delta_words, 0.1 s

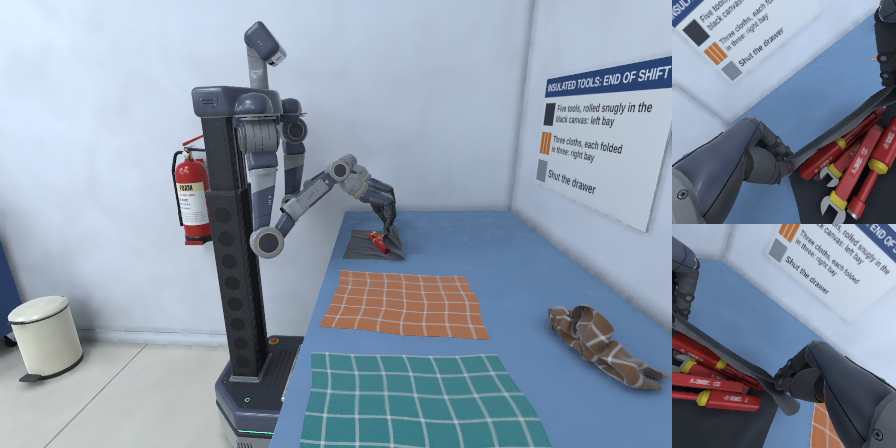R 151 352 1116, 21 98 6, 98 -21 -4, 0, tips 17 48 124, 23 56 127, 4 48 126, -12 47 122, -28 49 110. L 180 365 1311, 19 98 -11, -96 21 18, 0, tips 15 -39 125, 22 -51 126, 4 -50 126, -13 -47 121, -27 -49 109. Base. Camera 1282, -1 30 95, 100 4 0

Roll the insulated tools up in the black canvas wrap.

R left 11 down 6 away 1 tipright 1t503531485i497476490m501490494r500500500l500500500 L left 9 down 5 away 2 tipright 1t501482493i498511496m501505498r500499500l500500500 B500500500
